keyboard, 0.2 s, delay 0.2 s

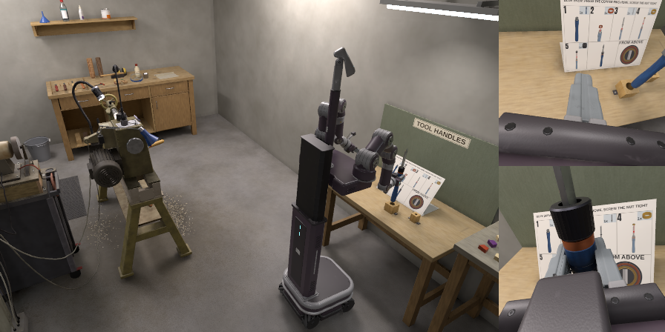R 1026 1228 2041, 73 6 68, 68 0 -73, 35. L 795 1154 2245, 82 55 16, 19 0 -98, 0. Base. Camera 1524, 0 49 87, 100 0 0

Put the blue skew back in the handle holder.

R> x35
